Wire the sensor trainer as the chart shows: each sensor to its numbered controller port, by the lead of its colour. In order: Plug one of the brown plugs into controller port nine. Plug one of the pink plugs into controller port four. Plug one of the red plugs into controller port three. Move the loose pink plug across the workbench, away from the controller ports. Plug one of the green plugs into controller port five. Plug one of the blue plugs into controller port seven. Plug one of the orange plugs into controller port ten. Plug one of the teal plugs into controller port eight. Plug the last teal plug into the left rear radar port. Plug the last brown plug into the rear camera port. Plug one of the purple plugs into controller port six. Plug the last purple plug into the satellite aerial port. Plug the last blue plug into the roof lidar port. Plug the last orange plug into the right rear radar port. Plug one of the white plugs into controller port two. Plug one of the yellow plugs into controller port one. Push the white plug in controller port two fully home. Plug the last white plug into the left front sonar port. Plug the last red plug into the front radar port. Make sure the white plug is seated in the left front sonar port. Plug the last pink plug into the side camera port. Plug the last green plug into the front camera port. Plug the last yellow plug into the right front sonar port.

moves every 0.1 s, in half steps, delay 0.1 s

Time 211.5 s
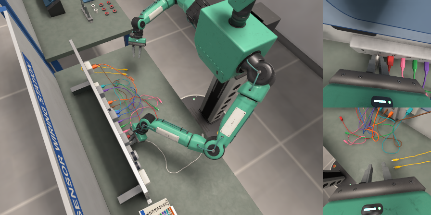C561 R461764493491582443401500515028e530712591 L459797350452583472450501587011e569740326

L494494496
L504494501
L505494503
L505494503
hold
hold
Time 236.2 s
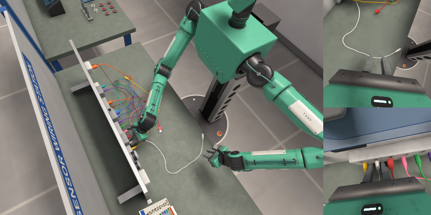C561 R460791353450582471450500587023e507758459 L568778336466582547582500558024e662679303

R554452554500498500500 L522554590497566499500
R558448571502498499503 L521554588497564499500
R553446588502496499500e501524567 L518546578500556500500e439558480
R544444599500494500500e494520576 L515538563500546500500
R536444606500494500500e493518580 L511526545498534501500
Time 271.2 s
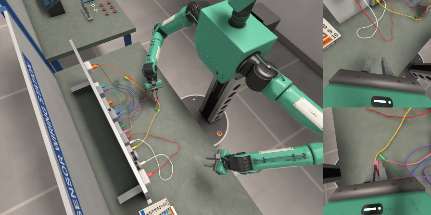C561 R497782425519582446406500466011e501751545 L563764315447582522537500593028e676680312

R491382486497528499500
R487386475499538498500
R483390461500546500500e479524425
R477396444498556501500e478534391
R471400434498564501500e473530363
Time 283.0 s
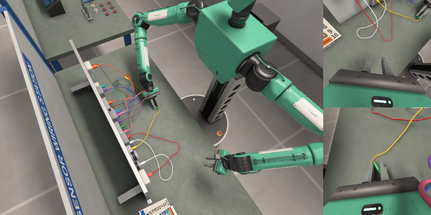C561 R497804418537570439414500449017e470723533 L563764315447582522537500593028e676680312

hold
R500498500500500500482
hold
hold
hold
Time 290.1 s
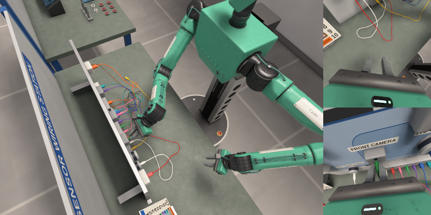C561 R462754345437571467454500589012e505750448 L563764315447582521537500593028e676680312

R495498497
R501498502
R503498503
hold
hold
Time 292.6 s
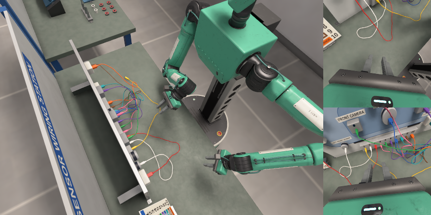C561 R499751391435571474464501593028e529772476 L563764315447582522537500593028e676680312

R481542620501512497500e633538595
R477544621502512499500e616524596
R474544623502514499500e568510604
R468542620502516499500
R461538616503516497500
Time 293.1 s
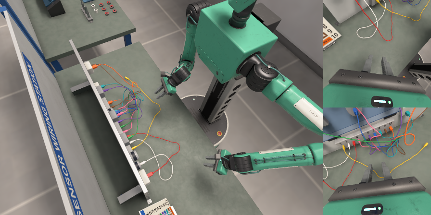C561 R494762420434573481473500596028e553778504 L563764315447582522537500593028e676680312

R453534613503518495500
R446530611501522496500e503488577
R439528609501524496500e496488569
R434528606503524495500e496486556
R434526606502526493500e498486549
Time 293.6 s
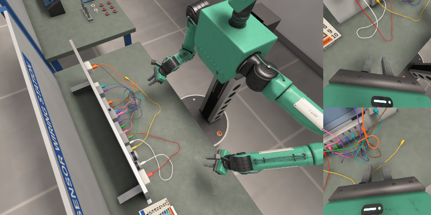C561 R479770450435576494492500600028e554775525 L563764315447582522537500593028e676680312

R436528604500526494500e496486544
R435530596501524496500
R436534578501522496500
R436540560500522494500
R434546537499520496500
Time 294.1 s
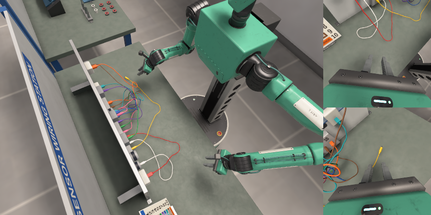C561 R461779475440580509514500599028e551773532 L563764315447582521537500593028e676680312

R435550520499516496500
R442548509499514498500e467506477
R451542506499512498500
R465530503499508498500
R480516503499506498500
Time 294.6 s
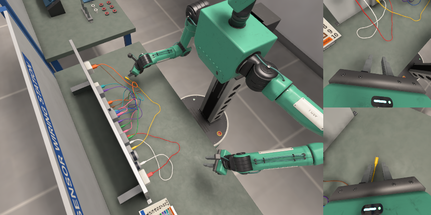C561 R444792479445582517529500596028e544774526 L563764315447582522537500593028e676680312

R492506503
hold
R501500502
hold
hold
R496512501
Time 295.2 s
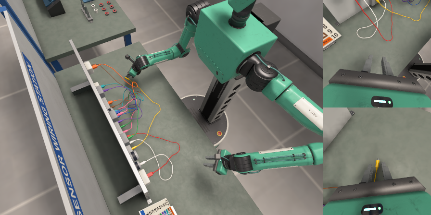C561 R443793479446582517530500595028e543774525 L563764315447582522537500593028e676680312

R491526503
R487538504
R487542504
R491534503500498500500
R497522503
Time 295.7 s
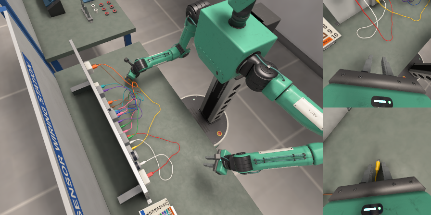C561 R440803479446582517529500596028e543775525 L563764315447582522537500593028e676680312

hold
R501502502
R501498502498500501472
hold
hold
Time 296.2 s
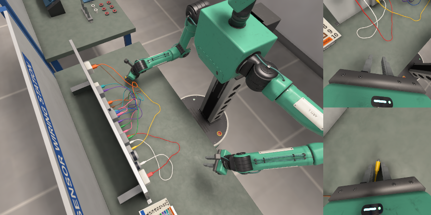C561 R440804479445582517529500596012e544774525 L563764315447582522537500593028e676680312

hold
R499500503
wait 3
Re483492518
R500500500e460480549
R500500500500500500500e442470566
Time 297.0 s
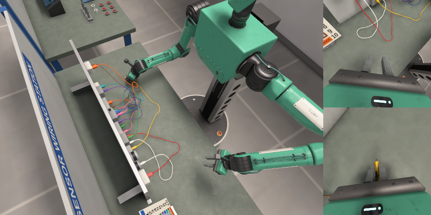C561 R440804479445582517529500596012e540772530 L563764315447582522537500593028e676680312

Re436464568
Re436460561
Re436456555
Re434452549
Re434450543
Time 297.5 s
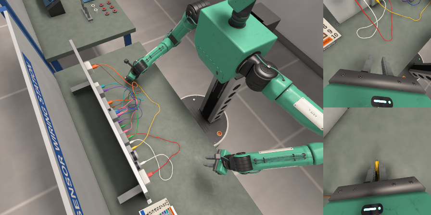C561 R440804479445582517530500596011e522761546 L563764315447582521537500593028e676680312

Re435450539
Re437448532
Re439448525
Re441448520
R500500500e442450515
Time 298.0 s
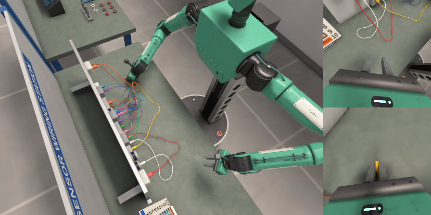C561 R440804479445582517530500596011e506747555 L563764315447582521537500593028e676680312

Re444450510
Re449452504
Re452452501
Re453454499
Re456456496
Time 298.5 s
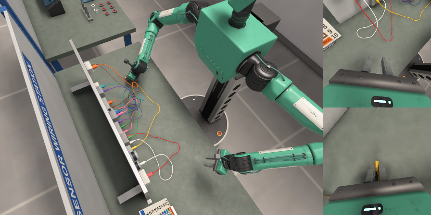C561 R440804479445582517530500595011e492734556 L563764315447582521537500593028e676680312

Re460458494
Re461458492
R500498500e461458490
R500498500500498500500e464460487
Re466462486
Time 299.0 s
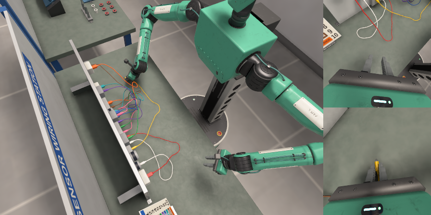C561 R440804479445582517530500595011e481722554 L563764315447582521537500593028e676680312

Re467462484
Re466460482
Re468462479
Re469462477
R500498500e470464474
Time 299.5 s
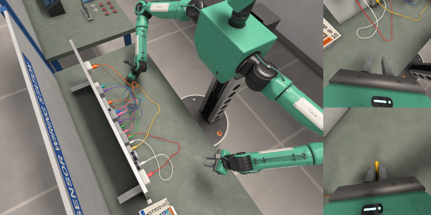C561 R440804479445582517529500596011e472711549 L563764315447582521537500593028e676680312

Re473466475
R503490501e482474485
R506480500e493482498
R516466499500498500500
R530456496500494500500
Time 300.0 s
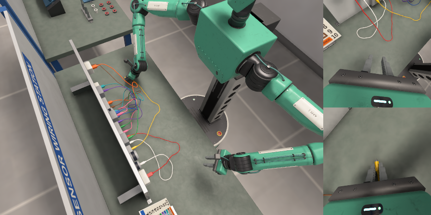C561 R440801479445582517529500596011e469704547 L563764315447582521537500593028e676680312

R552448491501486502500
R571446485501480502500
R590448480500474500500e504490511
R603454474500468500500e501498504
R606460463501468502500e492512482
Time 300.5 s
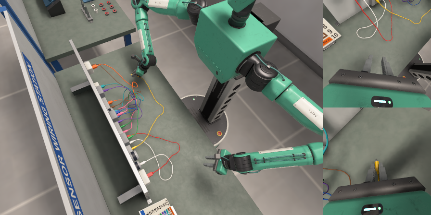C561 R462786474443582504508500600011e470702551 L563764315447582522537500593028e676680312

R601468449500470500500e483524455
R591474432500474500500e473536427
R584478417500478500500e469546401
R581480408498480501500e471550381
R578482406498482501500e473542363
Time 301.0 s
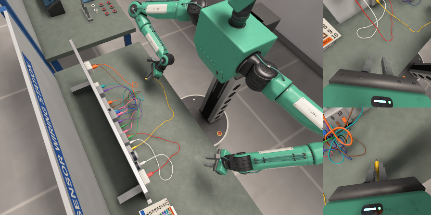C561 R487779454443581491484500599011e463712529 L563764315447582521537500593028e676680312

R578482406500482500500e484540358
R578480404500480500500e498540361
R576478405500480500500e508536367
R569474405500482500500e516528372
R556466403498484501500e519512380
